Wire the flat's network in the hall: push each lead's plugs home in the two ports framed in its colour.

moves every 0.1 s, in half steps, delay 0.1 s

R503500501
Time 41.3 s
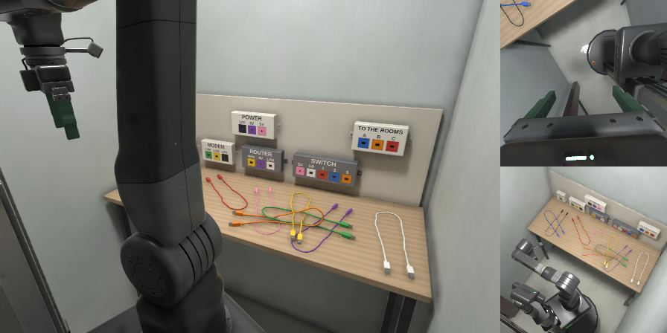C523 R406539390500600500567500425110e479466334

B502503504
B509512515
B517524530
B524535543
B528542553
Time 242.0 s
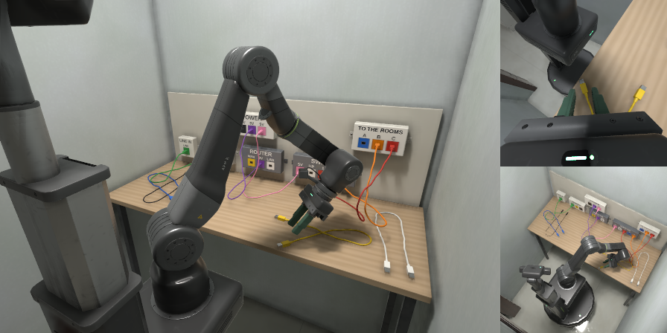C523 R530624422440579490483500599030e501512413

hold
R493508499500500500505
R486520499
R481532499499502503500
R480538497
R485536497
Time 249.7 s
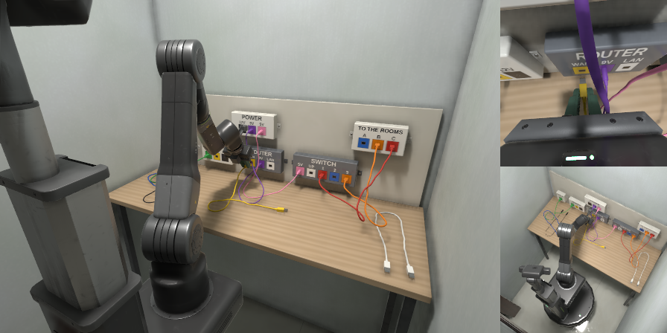C523 R495618527527580554590499456013e459507434

hold
hold
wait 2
R504498507
R507498517
R506500515
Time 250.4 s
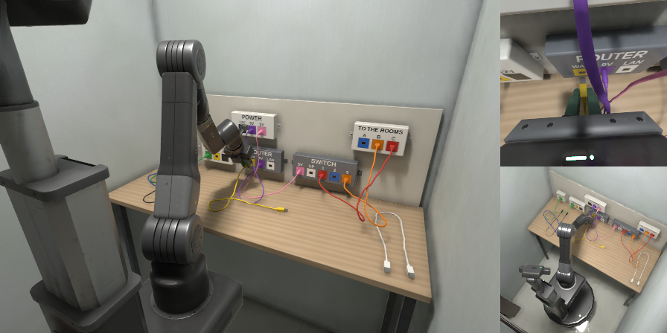C523 R496618529527580554590499456013e460508435

R506498510
R506498506
R505500504
R504502507
R504502507
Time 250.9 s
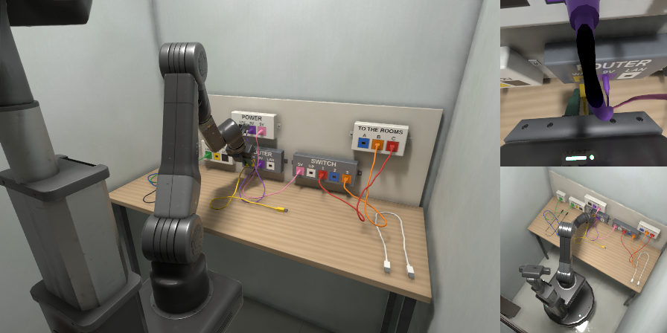C523 R497618532527580554590499456013e460509437

R504502507
R506500510
R506500510
R506500510
R506500510
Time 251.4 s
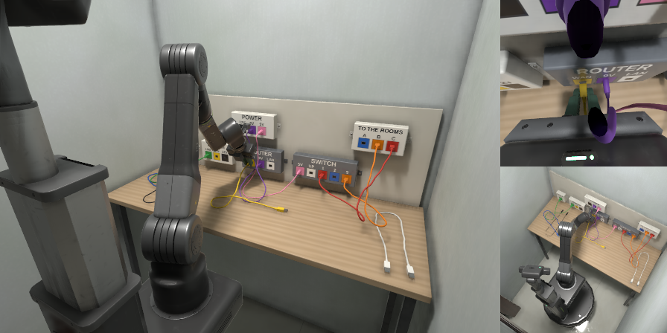C523 R498618533527580553590499456013e460510438

hold
hold
hold
R509498516
R511498524
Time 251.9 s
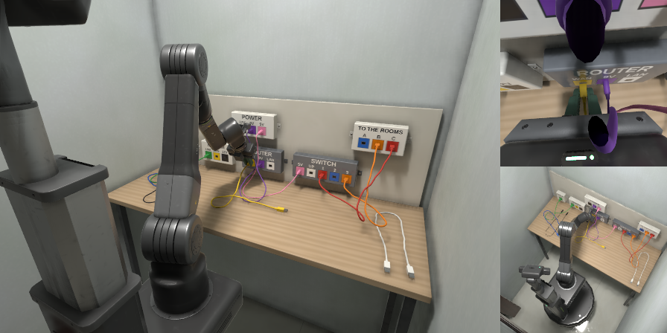C523 R498618534527580553590499456013e460510439

R509498520
hold
hold
R510498522
R512498525
hold
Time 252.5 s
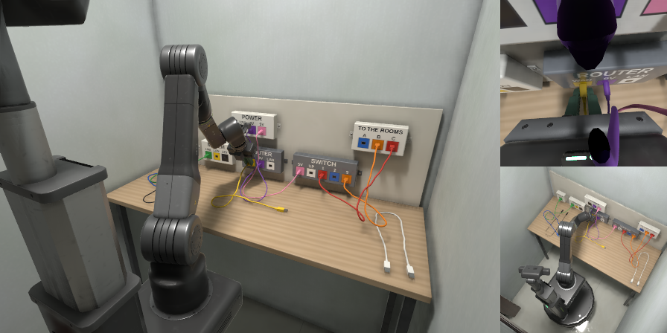C523 R498618534527581552589499455013e460510440

R511498524
R506498510
R500498500
R499498498
R499496498
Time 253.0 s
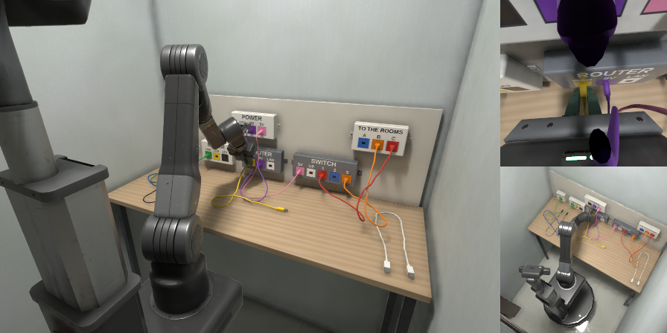C523 R498618534528580553589499455013e460510439

hold
hold
R499496498502500499511
hold
hold
hold
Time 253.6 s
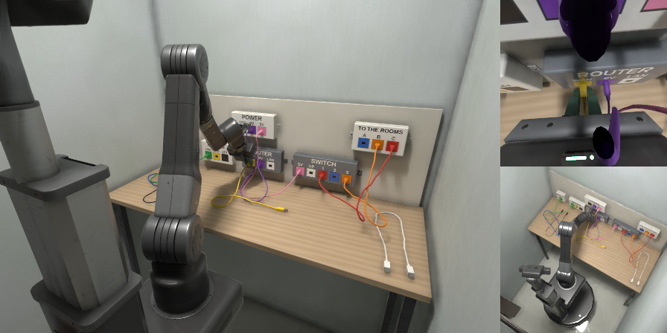C523 R498618534528580553589499455017e460510439

hold
hold
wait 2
R496488489
R490472478
R481456458498500501500
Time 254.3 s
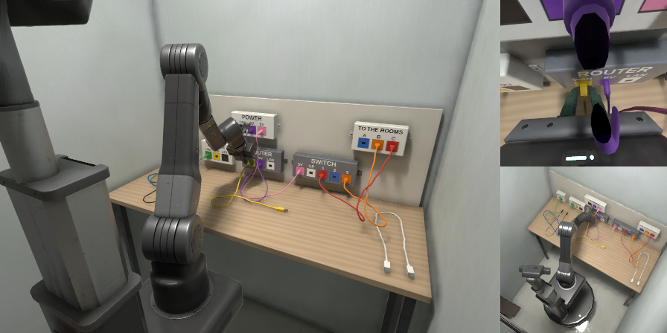C523 R497616533528580554589499455024e459508435

R471450441497500502500
R460452421495500503500
R456460410491500505500
R453464405490500506500
R452466403490500506500
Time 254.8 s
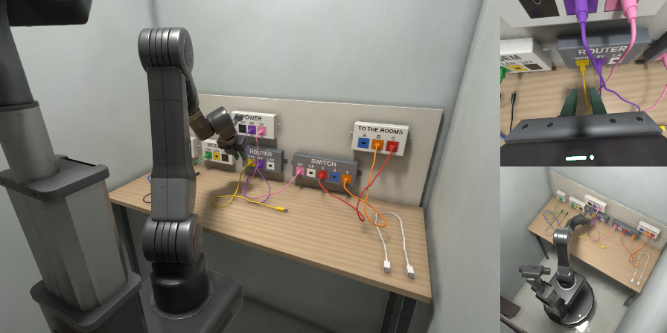C523 R487604513525583550590499455024e454500410

R454468402490502506500
R461470402490508506500
R483476409492522507500
R509484414496538505500
R527490418497552502500
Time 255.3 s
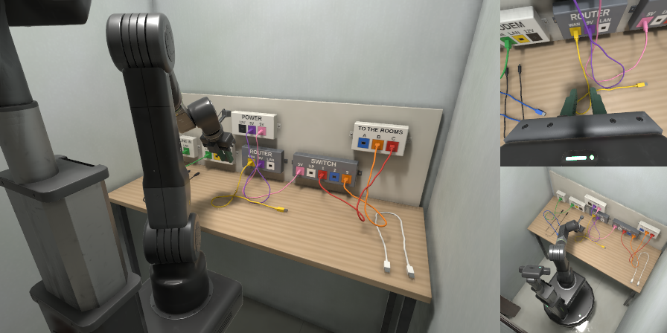C523 R479596487526588540584501445024e453498383

R538492421498560501500
R545496429500562500500
R549502436499562498506
R558518460500562500500
R566536486502562499500
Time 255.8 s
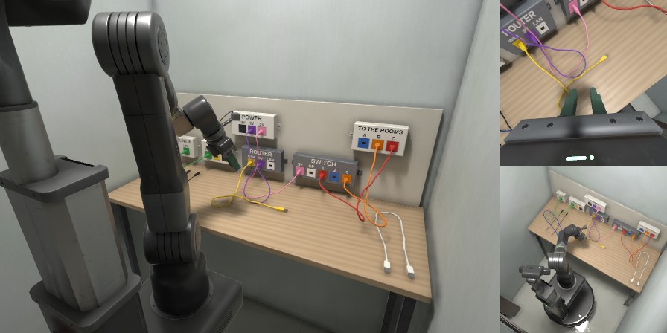C523 R490595467543588520541501409024e453498379

R572552505502562499500
R578560516502562499500
R581562521501562497500
R578562520503560496500
R568564515503550498500
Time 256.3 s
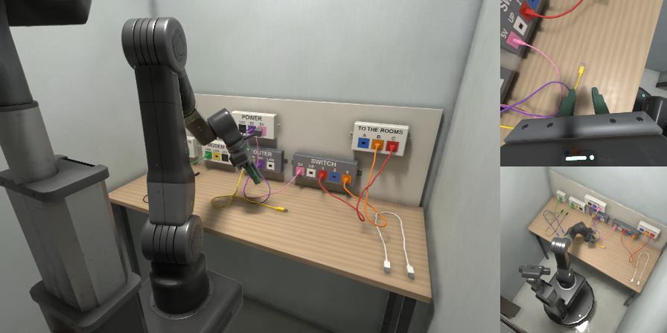C523 R511610470548588493482502402030e458500413

R558564509502536499500
R538552502501520497500
R517538497
R505518497
R502504499500500500500
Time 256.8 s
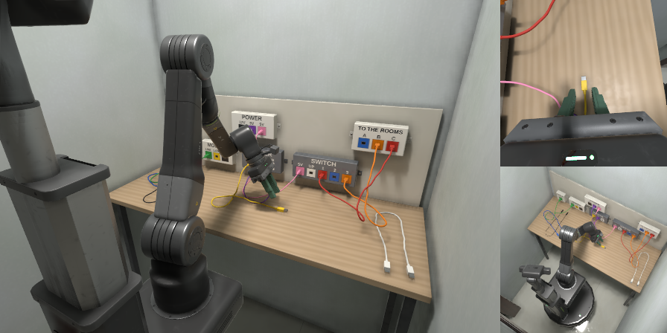C523 R522624471546587483459504409030e465505428

hold
hold
R505508497501500502497
R510520494500500504500
R517532493499500507500
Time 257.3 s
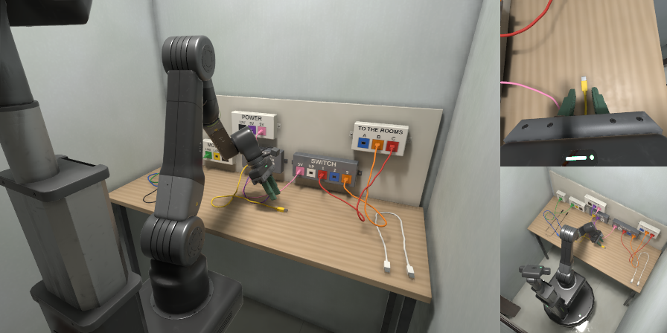C523 R523626471545588483459503409030e467506429

R518540495498502508500
R511538496
R505532497
R501522497
R499514498
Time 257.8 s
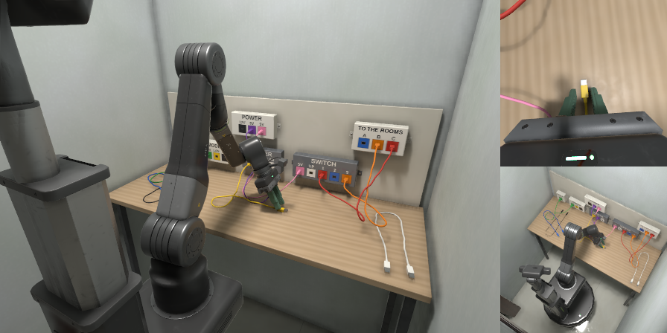C523 R526636470541589481458500409027e471510437

R499506498
hold
hold
R499498498500500500473
hold
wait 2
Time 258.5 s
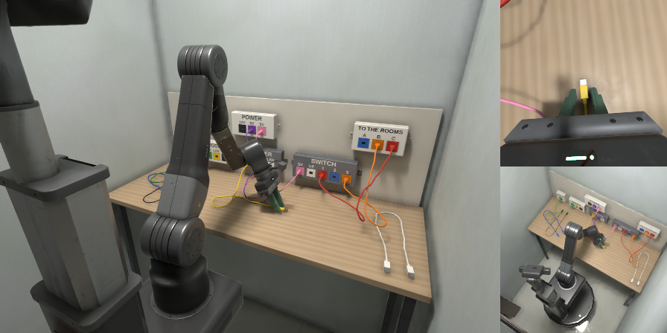C523 R526637470541589481458500409027e472511437

hold
hold
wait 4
R497482499
R491462500
R482440496500496500500
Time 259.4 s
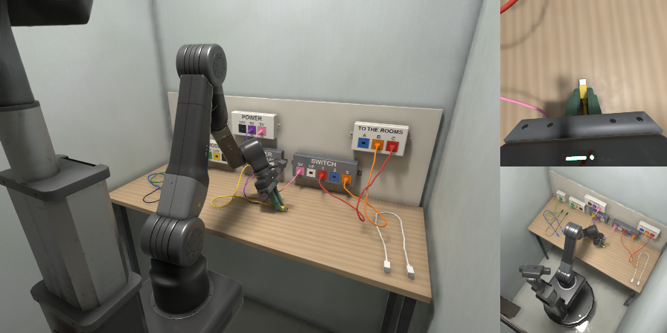C523 R525633470541589482458501409013e470509434

R470424487500492500500
R453422465500486500500
R437430446500478500500
R431436442500474500500
R430438452498472501500
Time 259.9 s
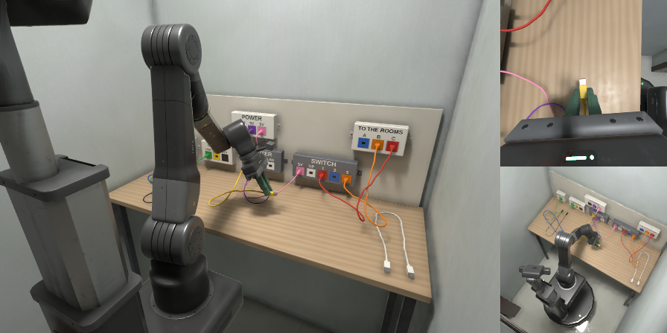C523 R512613460544589489474501403013e457499406

R432434490498472501500
R436430529500472500500
R432426550500470500500
R423422555500470500500
R413422542500470500500
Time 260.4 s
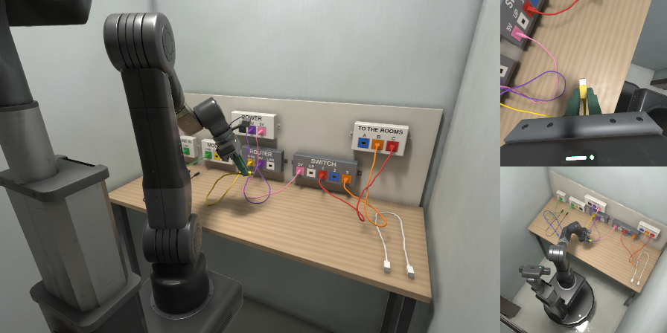C523 R492593466546589502502501400013e453498386

R408424524500470500500
R404428506501470502500
R403438499499472503500
R410462519498472501500
R417488549500470500500
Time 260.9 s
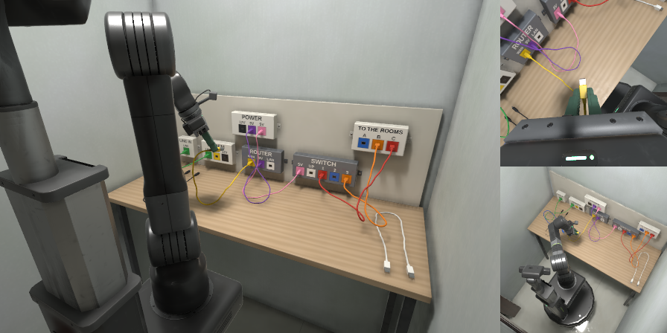C523 R466576470544589515530501405013e458499376

R426510581500470500500
R433526602501468502500
R436534611501466502500
R439534612500466500500
R447538610503468501500
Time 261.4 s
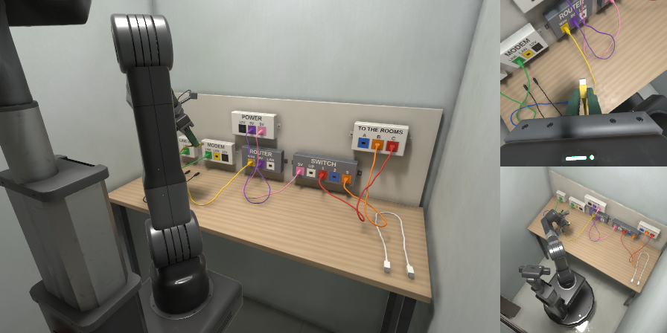C523 R448582496538589526557500418013e449498398

R460544608503468501500
R484558603503468501500
R507572599501468502500
R523578595501468502500
R528580594503468501500
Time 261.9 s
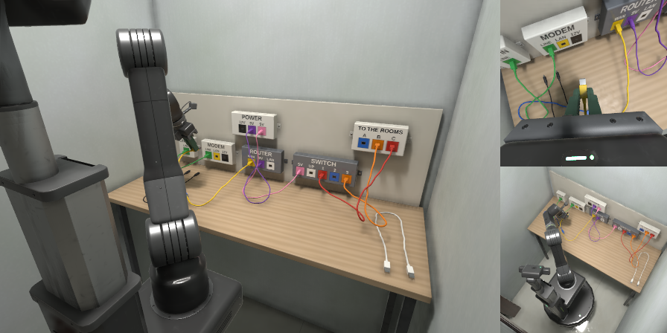C523 R445599524527589537579501439013e441503422

R530578591502472499500
R532574585502476499500
R532560574503484501500
R529542559
R523522540
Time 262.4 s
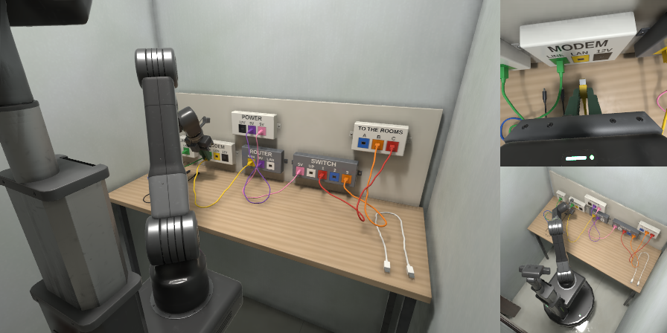C523 R452616545520588542589502454013e441513444

R514508522
R507500508
hold
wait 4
R503496496
hold
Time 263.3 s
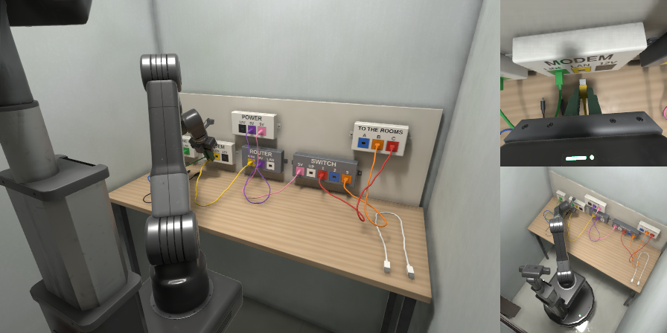C523 R454618549520588542589502454013e442515447

hold
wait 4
R504498507499498498500
R508500514496498497500
R508500514
R506498510
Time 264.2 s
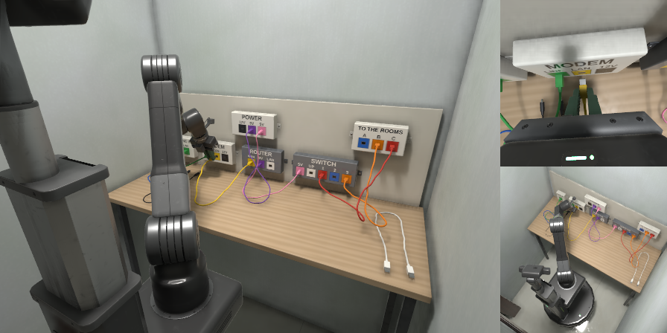C523 R455618551521589541589500455013e442517450

R505500509
R507504508
R508500509
R509498511
R513498523
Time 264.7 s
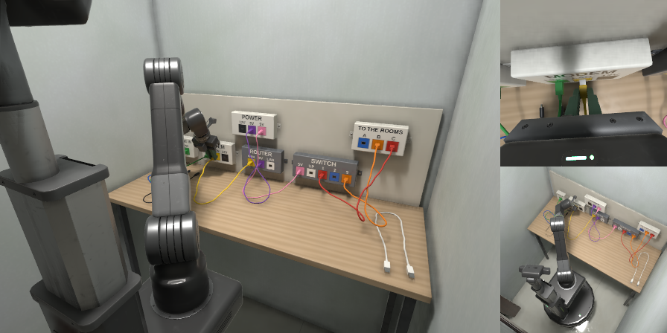C523 R456618554521589541589500455013e443518452

R517498530
R516498528
R513498523
R505498509
R501498497
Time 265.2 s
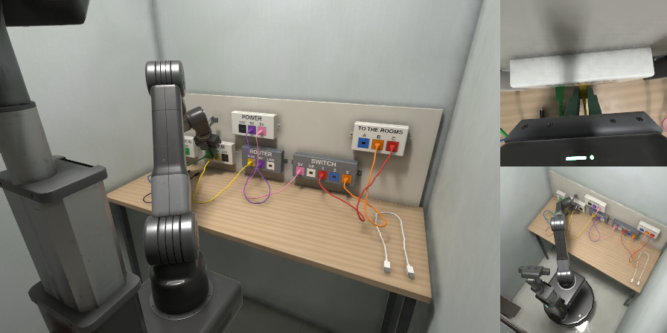C523 R457618555520590538589500455013e443519454

R501498497
hold
R503498498503500498500
hold
hold
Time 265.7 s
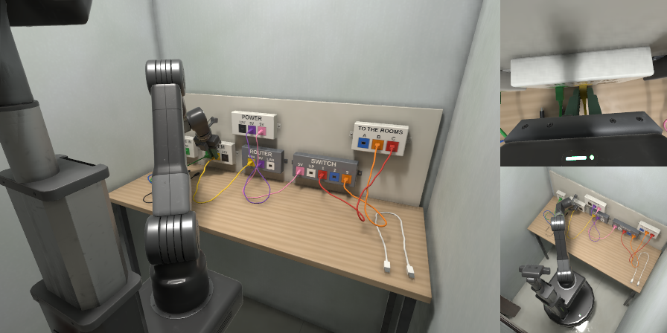C523 R457618555521589541589500455013e443519453

R501498497502500499511
hold
R501498497
hold
hold
hold
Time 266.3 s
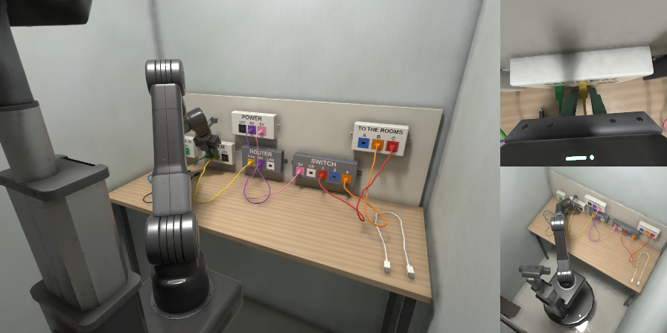C523 R457618555521589541589500455024e443519453

R497486490
R493472479500498500506
R485460465500492500500
R479460454500482500500
R478474448501466502500
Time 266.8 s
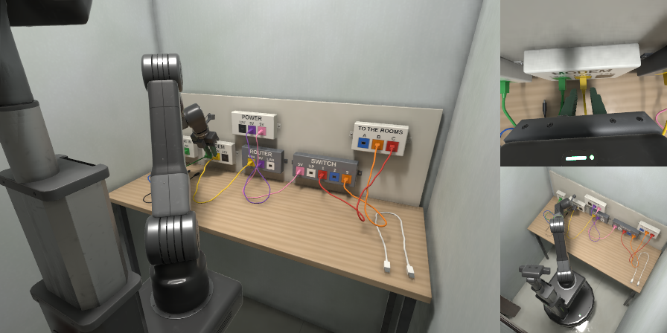C523 R454611549518589543592500461030e443513444

R480490447501452502500
R481498449499444503500
R479502450499440503500
R481502453499440503500
R482502455498440501500
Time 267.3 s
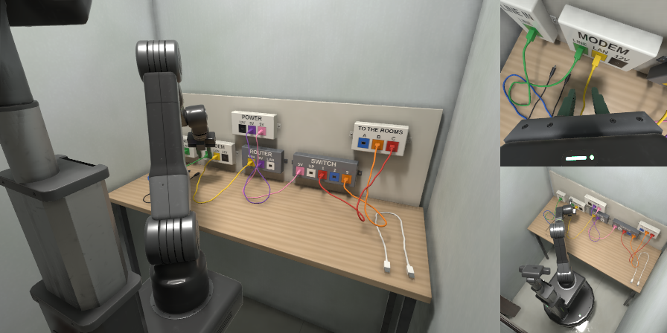C523 R448611535492589546599502513030e447507432

R481502458498438501500
R482502460499438503500
R482502464499438503500
R483502466498438501500
R483502466498440501500
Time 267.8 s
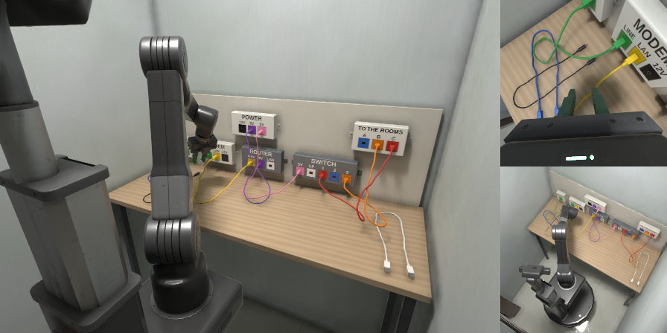C523 R443612525467589533575504566030e451506430

R483502466498440501500
R482504469498438501500
R482504471497438499500
R483502473497440499500
R483502473498440501500
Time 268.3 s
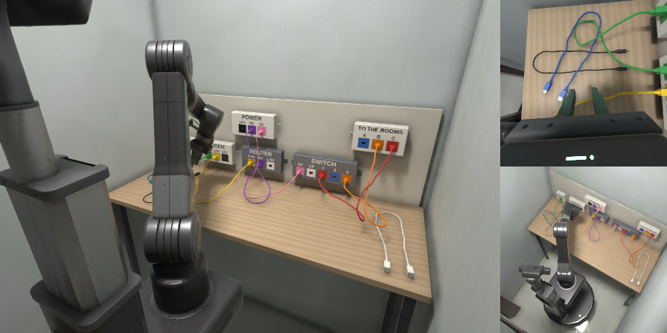C523 R438613517455589508527505596030e452508436

R481504474498440501500
R481504474497440499500
R482502476497440499500
R480502477497440499500
R480502477497440499500
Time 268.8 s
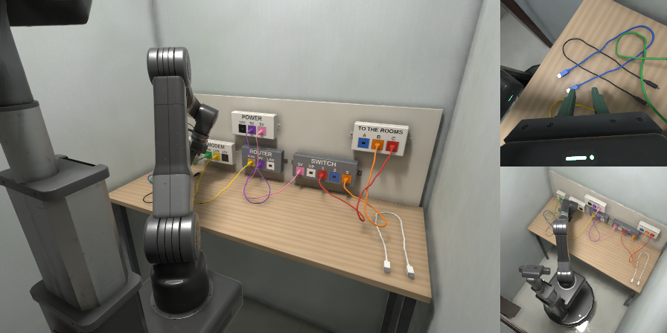C523 R432614511459589480469508595030e448512443

R481502479497440499500
R481504479499440498500
R479502480499440498500
R479502480499440498500
R480502481499440498500
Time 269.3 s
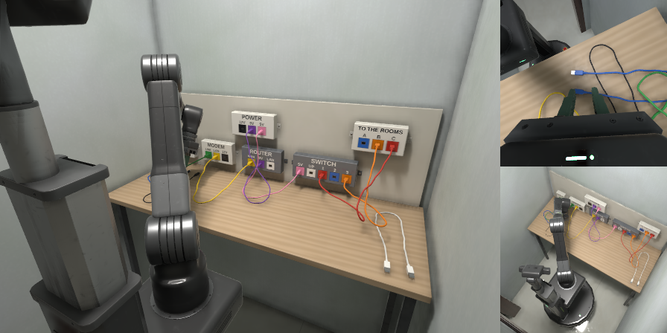C523 R426615505479589460422510562030e440516448

R482502480499442498500
R482502480499442498500
R480502481499440498500
R481504483499440498500
R484504484501440497500
